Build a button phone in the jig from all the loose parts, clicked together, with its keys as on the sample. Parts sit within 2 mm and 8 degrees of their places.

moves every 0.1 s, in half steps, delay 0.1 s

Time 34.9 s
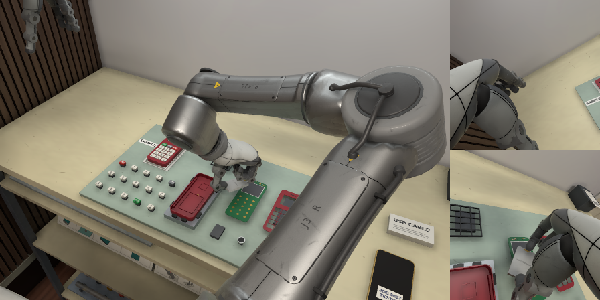C540 R509640391498600498588503547026t515522622i517580623m507548570r489545562e551559333 L414577431500600500472500404104t509510633i525388635m507387635r489387631e336580391

R458500484500470502500
R459498482500470502500
R461498483500472500500
R462498485500474500500
R464496488500474502500
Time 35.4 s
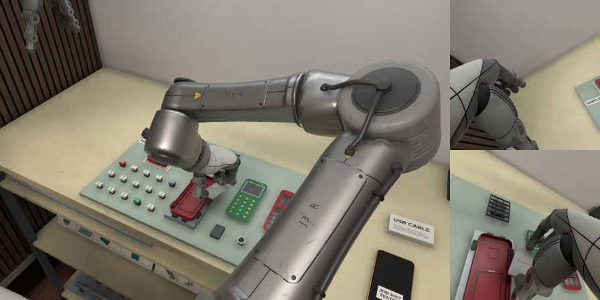C540 R497641387499600498572502570026t515522622i517580623m507548570r489545562e549558334 L414577431500600500472500404104t509510633i525388635m507387635r489387631e336580391

R468496489500474502500
R470498489502476500500
R470498487502480500500
R472498487500482502500e493494503
R477498491500482502500
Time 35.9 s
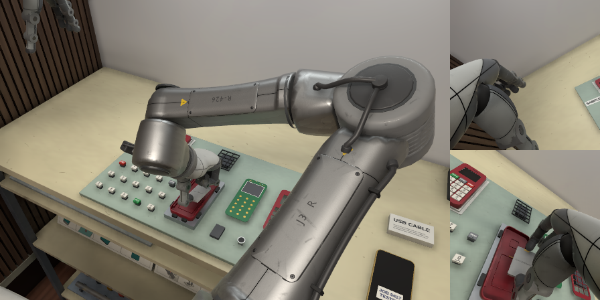C540 R488640384499600498555502584026t515522622i517580623m507548570r489545562e548557334 L414577431500600500472500404104t509510633i525388635m507387635r489387631e336580391

R483498492500484500500
R491506494
R497512497
hold
R500502498
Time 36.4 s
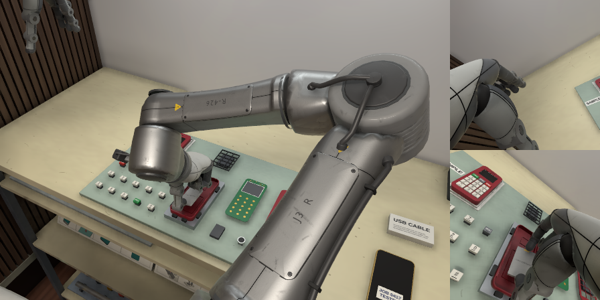C540 R485642383499600497547503588026t515522622i517580623m507548570r489545562e547556335 L414577431500600500472500404104t509510633i525388635m507387635r489387631e336580391

hold
hold
R502502498500498500500
R502506498
R503508497
R503508497
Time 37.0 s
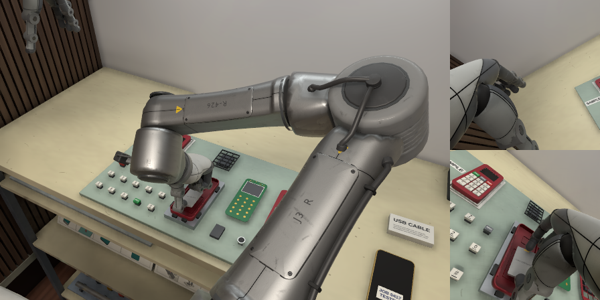C540 R485643383499600497546503589026t515522622i517580623m507548570r489545562e547557336 L414577431500600500472500404104t509510633i525388635m507387635r489387631e336580391

R501506496
hold
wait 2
R500500498
R500502498
R500504498
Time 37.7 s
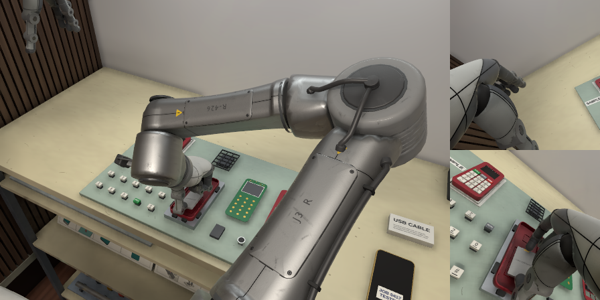C540 R485645383499600497546503589026t515522622i517580623m507548570r489545562e547558336 L414577431500600500472500404104t509510633i525388635m507387635r489387631e336580391

R498504498
hold
R500500498
hold
hold
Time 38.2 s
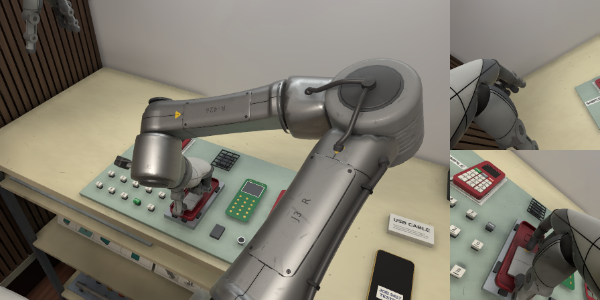C540 R485646383499600497546503589026t515522622i517580623m507548570r489545562e546559337 L414577431500600500472500404104t509510633i525388635m507387635r489387631e336580391

hold
R503500497
R501502496
R500502498t501504500i500496499
Rt500501500i500499500
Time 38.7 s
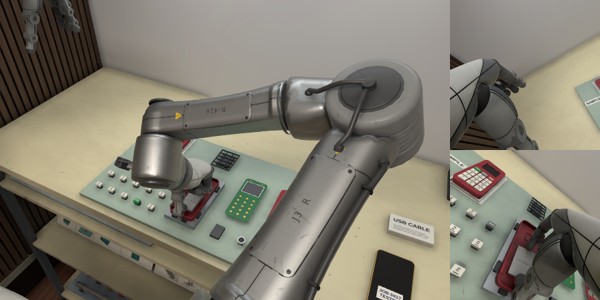C540 R485646383499600497546503589026t515522622i517580623m507548570r489545562e547559337 L414577431500600500472500404104t509510633i525388635m507387635r489387631e336580391

Rt500499500i500501500
hold
Rt500498500i500502500
hold
Rt500498500i500502500m500499505r500499504
Rm500500506r500499506
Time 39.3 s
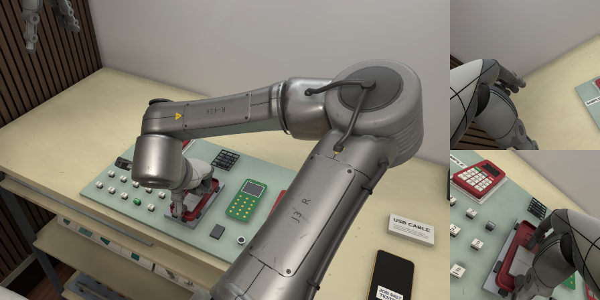C540 R485646383499600497546503589028t515520622i517581624m507548570r489545562e547559337 L414577431500600500472500404104t509510633i525388635m507387635r489387631e336580391

Rm500500507r500499506
R500496498m500500505r500499505
R500492498m500499504
R501490496r500500502
R501490496r500500501
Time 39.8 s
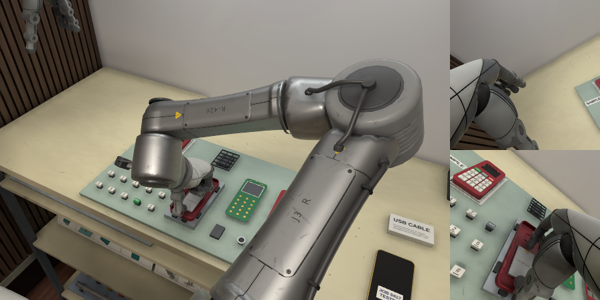C540 R485646383499600497546503589030t515519622i517583624m507547579r489543570e547559337 L414577431500600500472500404104t509510633i525388635m507387635r489387631e336580391

hold
Rr500500501
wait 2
Rt501503500i500497500
Rt501507500i500493500
Rt502510500i501490500
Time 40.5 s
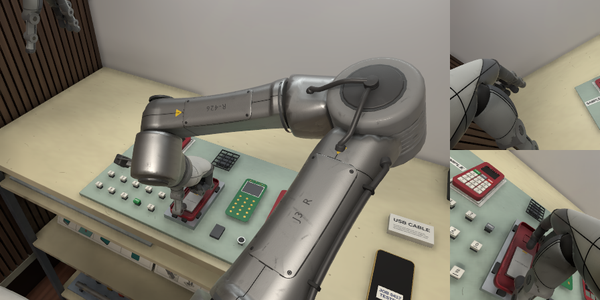C540 R485645383499600497546503589029t515519622i517582624m507547580r489544571e547558336 L414577431500600500472500404104t509510633i525388635m507387635r489387631e336580391

Rt502510500i501489500
Rt501510500i501489500
Rt500503500i500495500
Rt501504500i501496500
Rt500501500i500498499
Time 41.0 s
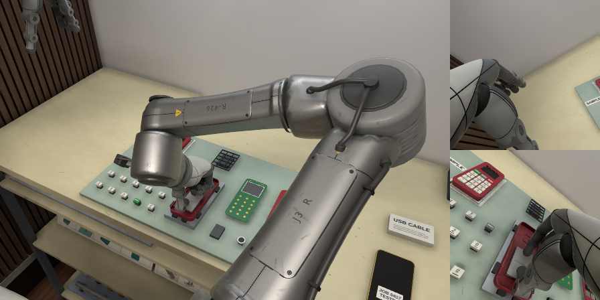C540 R485645383499600497546503589008t517533622i518567624m507547580r489544571e547558336 L414577431500600500472500404104t509510633i525388635m507387635r489387631e336580391

Rt500504499i501495498m500500498r500500498
Rt500501500i500499500m500500501r501500500
Rt500501500i500499500m500500501
Rt500503499i500497499m500500499r500500498
Rt500499500i500501500m500501500r499500500
R502498498t500502500i500498500r499500500
R504500499t500499501i500502501r500500502
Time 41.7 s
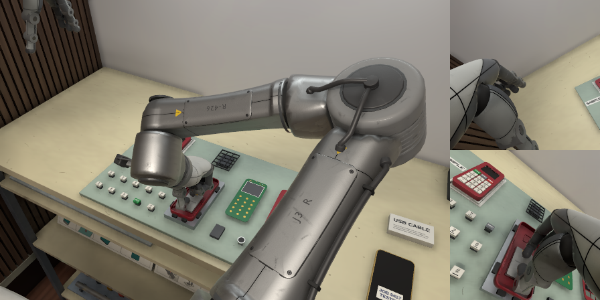C540 R485645383499600497546503589003t517536621i519564623m507547579r489544570e547558336 L414577431500600500472500404104t509510633i525388635m507387635r489387631e336580391

R505500497t500500501m500500501
hold
hold
R500502498
R502504500
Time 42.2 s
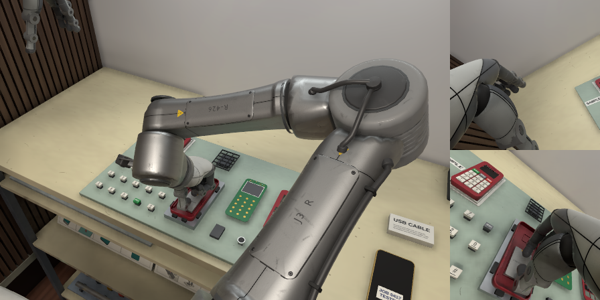C540 R486645383499600497546503589004t517536622i519565623m507547580r489544572e547558336 L414577431500600500472500404104t509510633i525388635m507387635r489387631e336580391

R502506498
hold
R500502498
R500502498
R500504498
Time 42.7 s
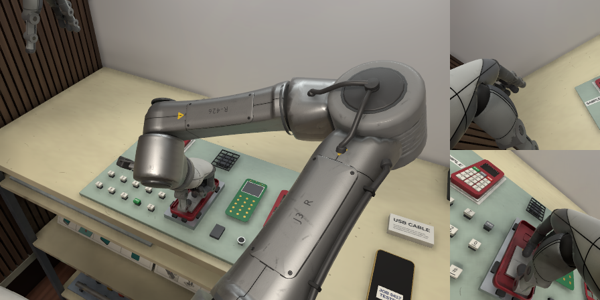C540 R486646383499600497546503589004t517536622i519565623m507547580r489544572e547559337 L414577431500600500472500404104t509510633i525388635m507387635r489387631e336580391

R500504498i499500501
R500504498
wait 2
R501494496
R503484495500498500500i499501502
R503476497
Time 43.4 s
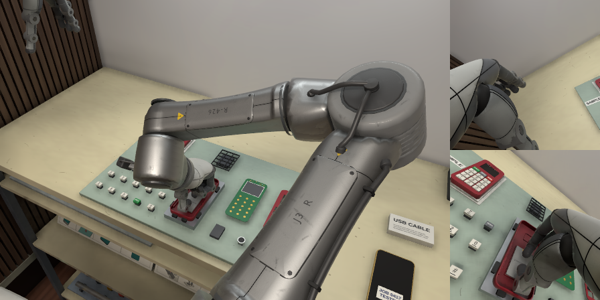C540 R486646383499600497546503589004t517536622i518565624m507547580r489544572e547559337 L414577431500600500472500404104t509510633i525388635m507387635r489387631e336580391

R505476495t500499500i500501499
R518484484
R533494471
R546498459t500499500i500501500
R552498450500502500500t500498500i500502500e543498446
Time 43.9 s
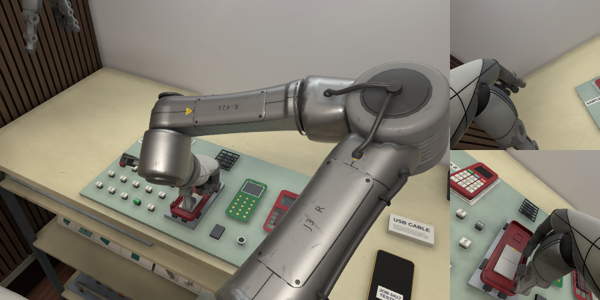C540 R490642380499600498545502589005t517535622i518566624m507547580r489544572e552557331 L414577431500600500472500404104t509510633i525388635m507387635r489387631e336580391

R556500445
R558502443
R557504447t500499500
R553506455t500498500i500501500
R548504460
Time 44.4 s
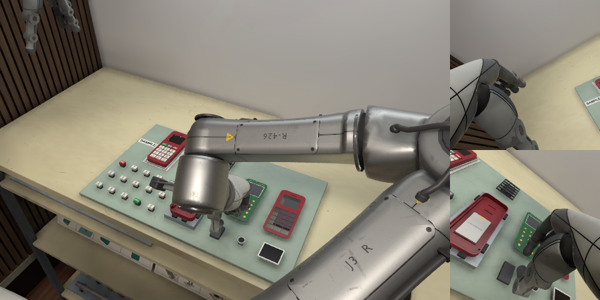C540 R505642366499600498546502589008t517533622i518568624m507547580r489544572e566558312 L414577431500600500472500404104t509510633i525388635m507387635r489387631e336580391

R539502466e527506443
R523506479
R508512494
R500518500
R498518502
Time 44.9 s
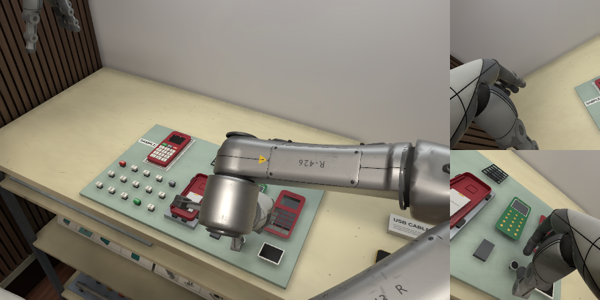C540 R514645360499600498546502589010t517532622i518569624m507547580r489544572e572560301 L414576430500600500472500404104t509510633i525388635m507387635r489387631e336580391

R497510497
hold
hold
hold
R500498500
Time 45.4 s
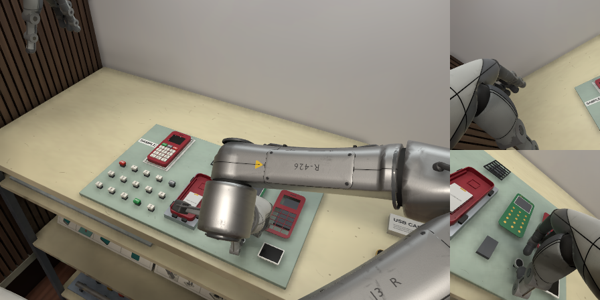C540 R513647360499600498546502589010t517532622i518569624m507547580r489544572e572561303 L414577430500600500472500404104t509510633i525388635m507387635r489387631e336580391

hold
R500500498
R498504498
R498508498
R498508498
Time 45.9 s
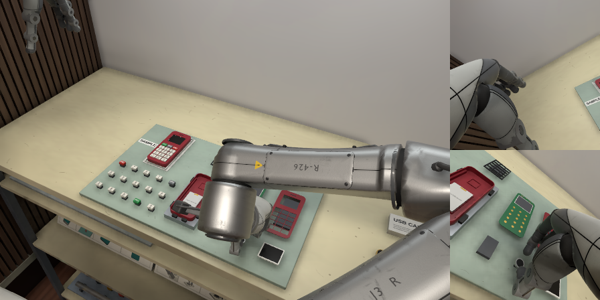C540 R513648360499600498546502589010t517532622i518569624m507547580r489544572e572562303 L414577431500600500472500404104t509510633i525388635m507387635r489387631e336580391

hold
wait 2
R498498500
R496498499t500502500i500498500
Rt501505500i500495500
hold
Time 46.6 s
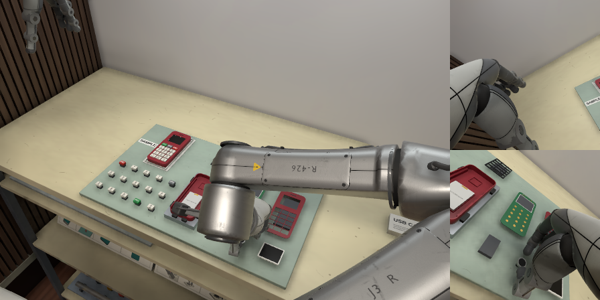C540 R513649360499600498546502589010t517532622i518569624m507547580r489544572e571562305 L414577431500600500472500404104t509510633i525388635m507387635r489387631e336580391

Rt501505500i500495500
Rt501505500i501495500
Rt501505500i501495500
Rt500501500i500499500
Rt500504498i500497498m500500499r500500498
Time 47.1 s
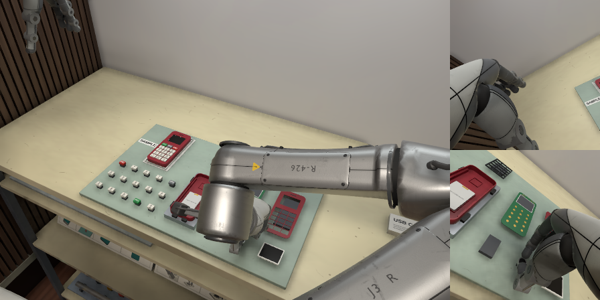C540 R513649360499600498546502589001t518538623i519563624m507547580r489544572e571562305 L414577431500600500472500404104t509510633i525388635m507387635r489387631e336580391

Ri500496498m500500496r500500497
Rt501505498i501495498r500500497
Rm500500497r500500497
Rm500500497r500500497
Rm500500497r500500497
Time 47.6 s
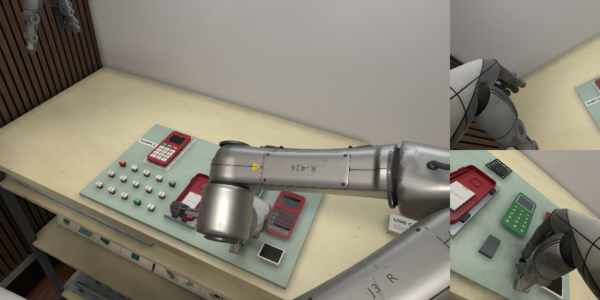C540 R513649360499600498546502589001t518538622i519563624m507547576r489544568e571562305 L414577431500600500472500404104t509510633i525388635m507387635r489387631e336580391

hold
R500496498m500500497r500501498
R500490498
R500486498
R500486498
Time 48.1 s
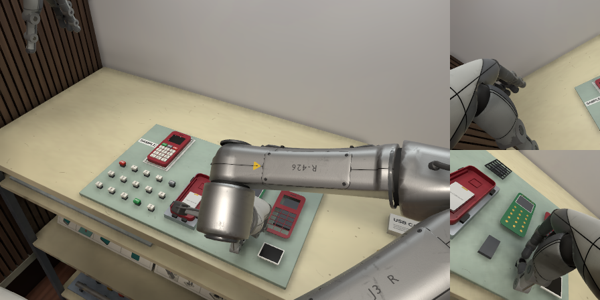C540 R513648360499600498546502589001t518538622i519563624m507547572r489545564e572562304 L414577431500600500472500404104t509510633i525388635m507387635r489387631e336580391

R498486498
R497488497
R498492498
hold
hold
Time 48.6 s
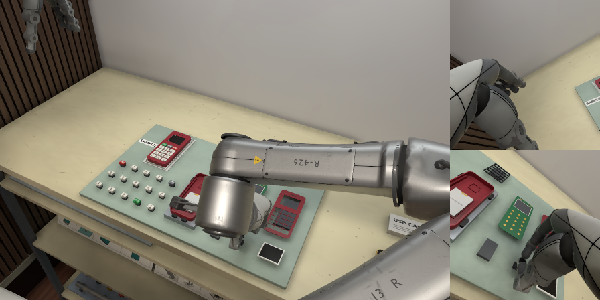C540 R512645360499600498546502589001t518538622i519563624m507547571r489545564e571560302 L414577431500600500472500404104t509510633i525388635m507387635r489387631e336580391

hold
R493486511
R484476523
R478484534e478486534
R474496541
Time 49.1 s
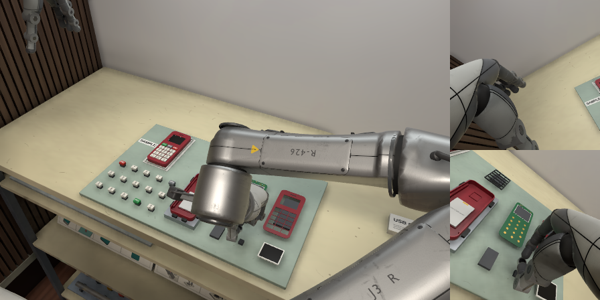C540 R510642363499600498546502589001t518538622i519563624m507547571r489545564e570559304 L414577430500600500472500404104t509510633i525388635m507387635r489387631e336580391

R468496550i500496498
R462494559t501504499m500500501
R458496566m500500502
R458498568r500500501
R456498566
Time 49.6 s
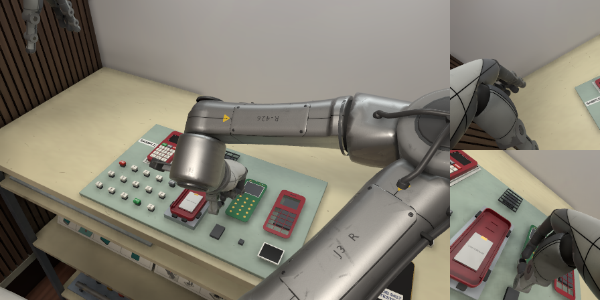C540 R501641380499600497546503589000t518538623i519563624m507547572r489545564e561558320 L414577431500600500472500404104t509510633i525388635m507387635r489387631e336580391

R459500562e456504558
R467500556
R475502548t501505498
R488510526i501495498r500500499
R499514506m500500499
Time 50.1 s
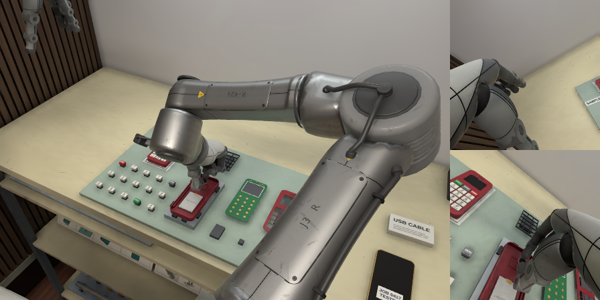C540 R491642395500600497546503589000t518538622i519563624m507547573r489545565e550559334 L414577431500600500472500404104t509510633i525388635m507387635r489387631e336580391

R503514497t501504499i501496498
R501514496
R501508496m500500501r500500501
hold
hold
